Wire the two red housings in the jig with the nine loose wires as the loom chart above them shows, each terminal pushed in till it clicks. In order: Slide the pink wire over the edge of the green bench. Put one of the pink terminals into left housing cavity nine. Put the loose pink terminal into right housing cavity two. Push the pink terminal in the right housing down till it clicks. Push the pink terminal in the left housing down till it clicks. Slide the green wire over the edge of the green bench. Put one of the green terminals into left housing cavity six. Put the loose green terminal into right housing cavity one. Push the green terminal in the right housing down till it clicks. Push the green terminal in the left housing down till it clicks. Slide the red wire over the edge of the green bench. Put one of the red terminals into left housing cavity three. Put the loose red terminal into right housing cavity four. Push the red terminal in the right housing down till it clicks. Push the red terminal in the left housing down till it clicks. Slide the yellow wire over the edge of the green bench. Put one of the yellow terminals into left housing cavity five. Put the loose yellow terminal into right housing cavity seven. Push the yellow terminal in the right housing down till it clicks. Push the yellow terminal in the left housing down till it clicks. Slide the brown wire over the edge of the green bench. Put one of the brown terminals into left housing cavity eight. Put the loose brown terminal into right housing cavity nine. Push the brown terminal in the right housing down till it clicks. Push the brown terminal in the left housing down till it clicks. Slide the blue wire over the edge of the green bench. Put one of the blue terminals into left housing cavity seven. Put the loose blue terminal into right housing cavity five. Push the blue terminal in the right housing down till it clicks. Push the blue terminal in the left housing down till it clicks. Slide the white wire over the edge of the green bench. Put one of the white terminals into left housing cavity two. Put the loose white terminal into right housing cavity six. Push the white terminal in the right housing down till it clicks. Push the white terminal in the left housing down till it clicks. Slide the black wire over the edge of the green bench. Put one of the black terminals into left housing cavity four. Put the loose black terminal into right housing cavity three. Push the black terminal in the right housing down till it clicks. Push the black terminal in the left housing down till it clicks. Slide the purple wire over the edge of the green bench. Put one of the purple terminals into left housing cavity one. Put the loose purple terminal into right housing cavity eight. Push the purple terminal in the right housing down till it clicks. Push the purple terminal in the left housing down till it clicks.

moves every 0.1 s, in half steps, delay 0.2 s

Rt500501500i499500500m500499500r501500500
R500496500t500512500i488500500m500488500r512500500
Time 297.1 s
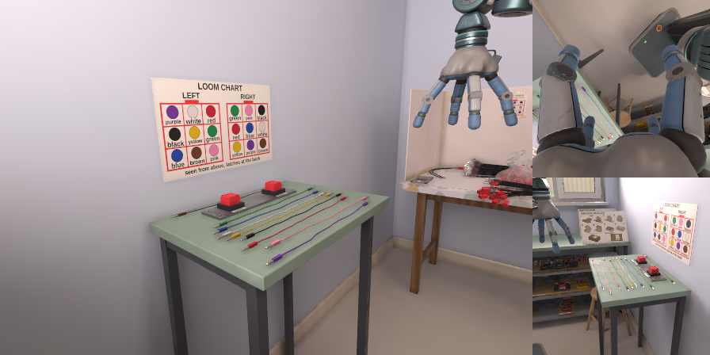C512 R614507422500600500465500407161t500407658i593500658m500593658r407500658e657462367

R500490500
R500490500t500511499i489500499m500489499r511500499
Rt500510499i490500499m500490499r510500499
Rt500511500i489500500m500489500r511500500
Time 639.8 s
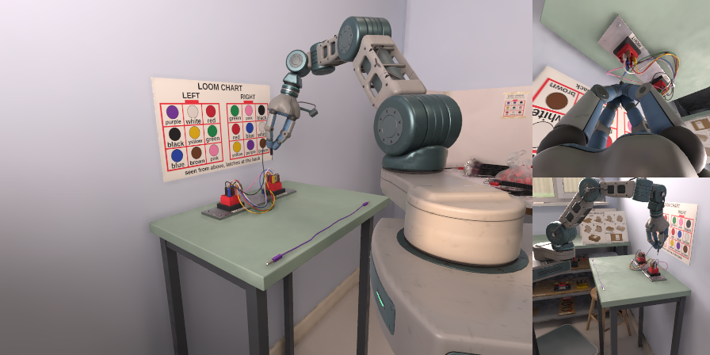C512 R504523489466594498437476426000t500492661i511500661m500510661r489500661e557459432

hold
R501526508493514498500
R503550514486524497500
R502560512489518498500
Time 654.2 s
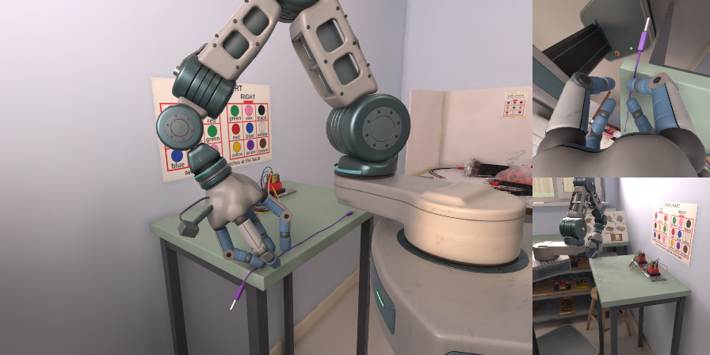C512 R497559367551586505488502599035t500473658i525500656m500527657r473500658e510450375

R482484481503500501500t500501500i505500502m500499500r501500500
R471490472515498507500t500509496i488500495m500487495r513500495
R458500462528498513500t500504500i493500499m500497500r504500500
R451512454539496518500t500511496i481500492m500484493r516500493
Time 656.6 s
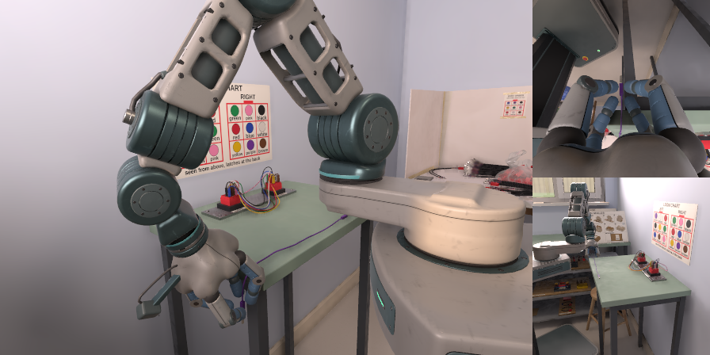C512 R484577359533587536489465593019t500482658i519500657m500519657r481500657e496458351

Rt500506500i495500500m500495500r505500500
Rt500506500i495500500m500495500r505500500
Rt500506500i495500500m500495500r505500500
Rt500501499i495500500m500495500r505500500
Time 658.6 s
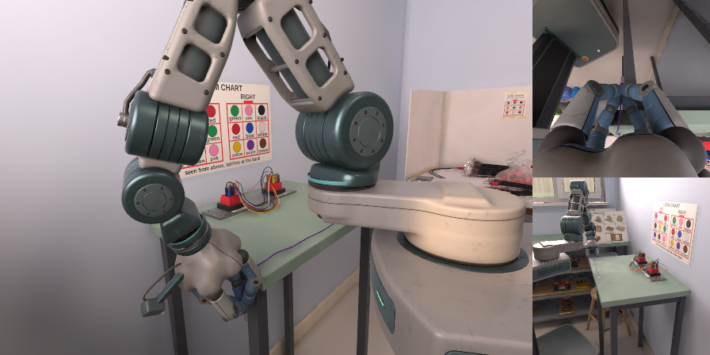C512 R484577359533587536489466593003t500489658i511500658m500512658r489500658e491454344

Re489494476
Re491494476
Re492496477
Re494498479
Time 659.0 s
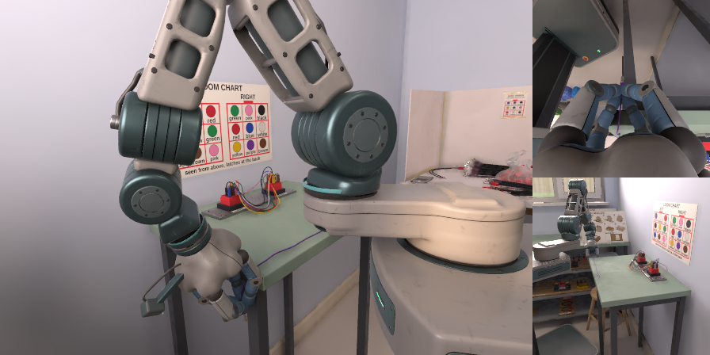C512 R484577359533587536489466593003t500489658i511500658m500512658r489500658e488453339

Re496498478
Re497500480
Re499500479
Re499502481
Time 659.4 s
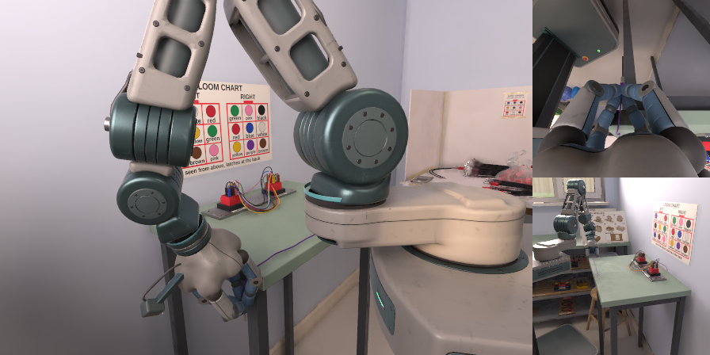C512 R484577359533587536489466593003t500489658i511500658m500512658r489500658e487453335

Re503502480
Re503504480
Re506504481
Re508504482
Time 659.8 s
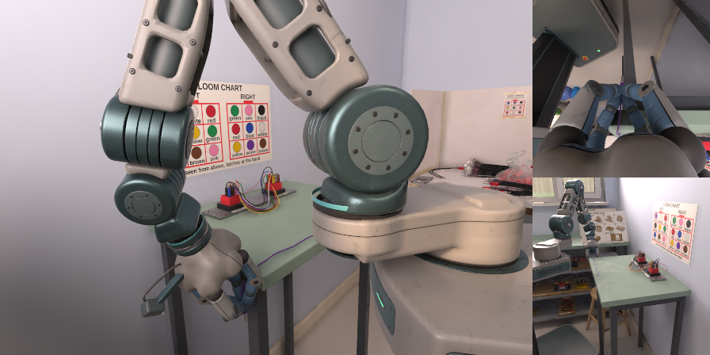C512 R484577359533587536489466593003t500489658i511500658m500512658r489500658e488454331

Re510506481
Re510506481
Re512508481
Re515510482
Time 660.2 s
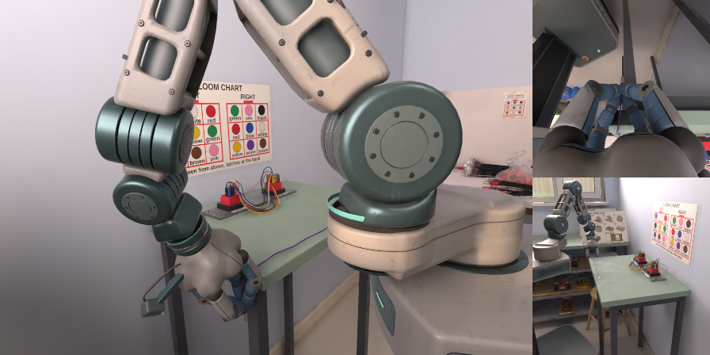C512 R484577359533587536489466593003t500489658i511500658m500512658r489500658e489455327

R500498500e515508484
R499482498500492500500e527496481
R498462494501482502500
R495438493503474501500
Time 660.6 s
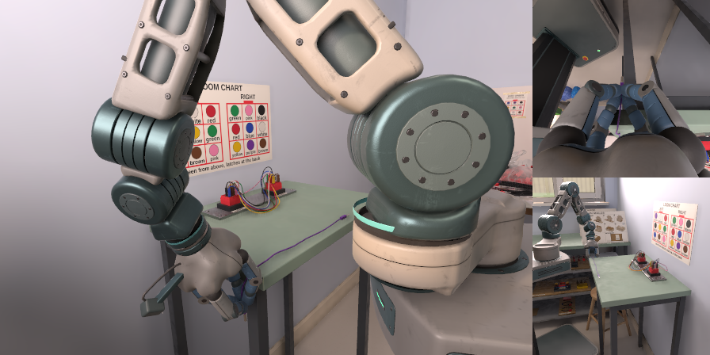C512 R484575359532587537487466593003t500489658i511500658m500512658r489500658e493456323

R495420493503466501500
R492410495502460499500
R490406497504458499500
R486400503504452500500
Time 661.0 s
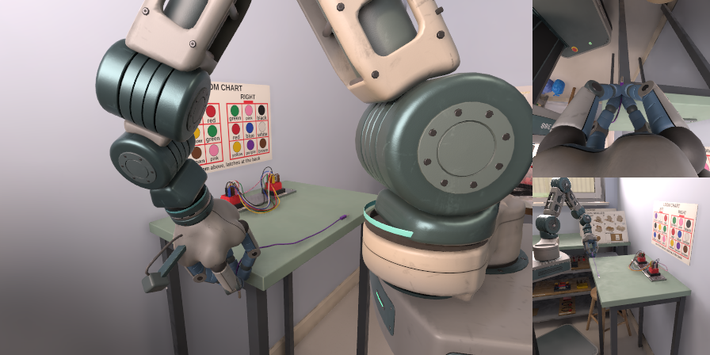C512 R483559358521587544465464587003t500489658i511500658m500512658r489500658e509447318

R484394508504446500500e607474488
R481392513504444500500e604482493
R480396514504444499500e598492500
R478400517504444499500
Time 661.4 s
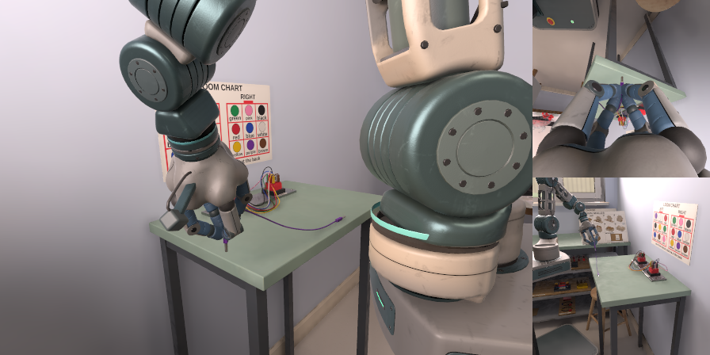C512 R479537360502586551436462567003t500489658i511500658m500512658r489500658e532441316

R478400517504442500500
R478400517505442502500
R480404516504444500500
R479404518504444500500
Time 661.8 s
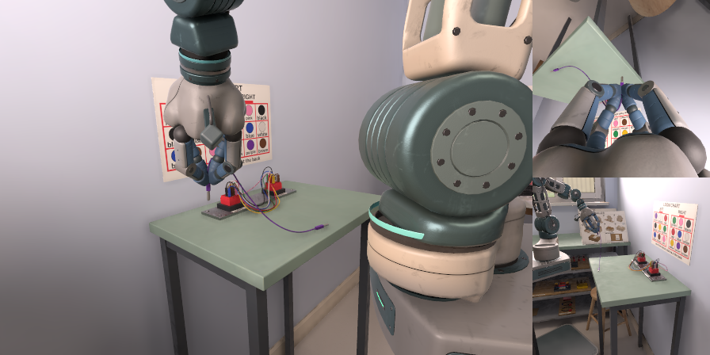C512 R473512363476585548413460528003t500489658i511500658m500512658r489500658e552442317

R479404518504444500500
R478402517504442500500
R477400517504442500500
R477400519503444501500
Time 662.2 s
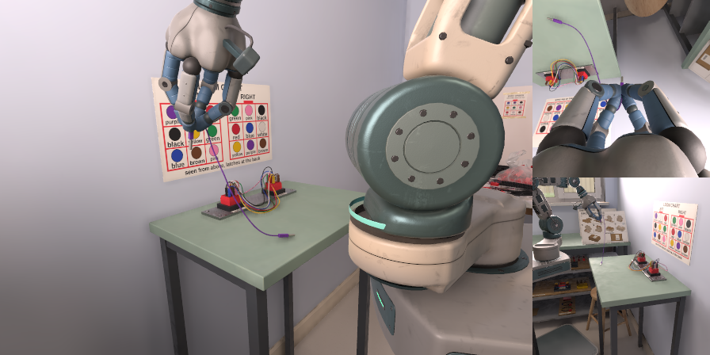C512 R469494366460583538409459494003t500489658i511500658m500512658r489500658e560447317

R478404521503444501500
R486434531502450499500
R498474541501458497500
R507504547500462496500e529502647
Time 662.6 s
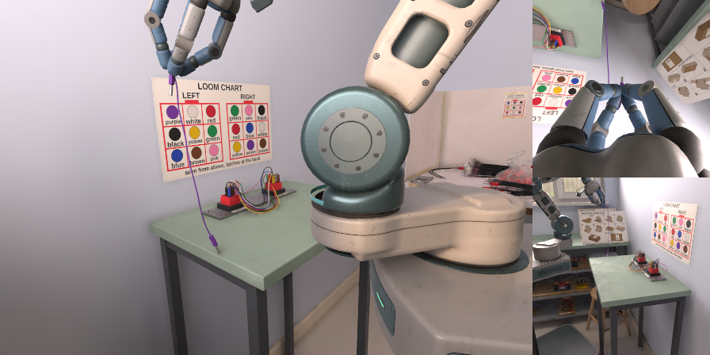C512 R464475370448583522419460457003t500489658i511500658m500512658r489500658e558452331

R514536555500466494500e538498633
R522566564499472492500e543492612
R525582568499474492500e538486584
R527584567499474492500e522480554
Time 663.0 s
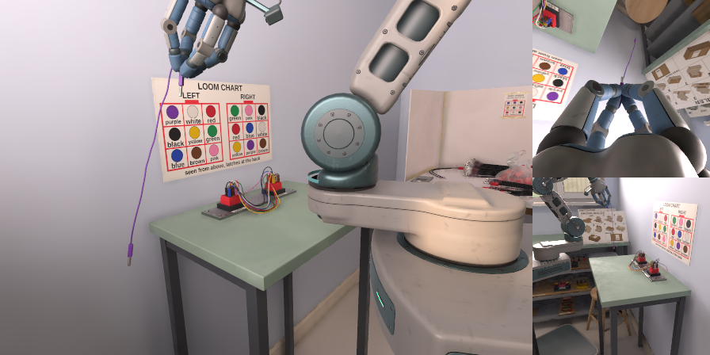C512 R467482382448585510430465438003t500489658i511500658m500512658r489500658e566451357

R527584567499474492500
R528582569498474490500
R523580575498476490500
R518576579501476491500
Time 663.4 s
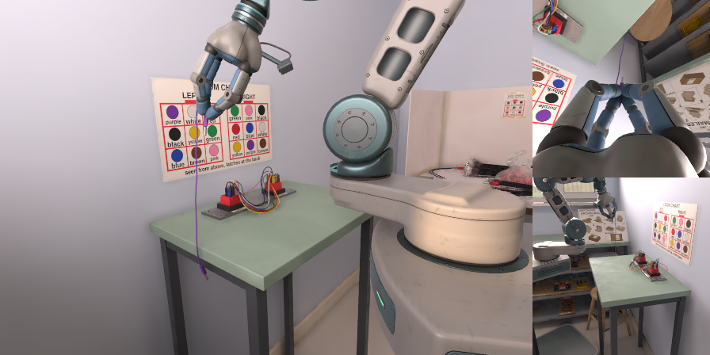C512 R473500396453588500441469425003t500489658i511500658m500511658r489500658e567447366

R511566588501476491500
R505554594501476491500
R495542602502478493500
R488530605502480493500
